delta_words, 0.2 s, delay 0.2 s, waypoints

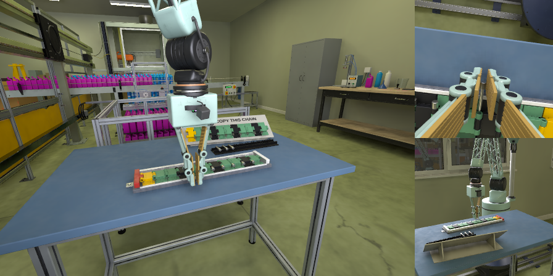R -44 285 513, 0 100 0, -95 0 -31, 9. Camera 324, -1 31 95, 100 3 0

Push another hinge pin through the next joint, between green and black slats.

R left 9 away 26 tipaway 0 close 9
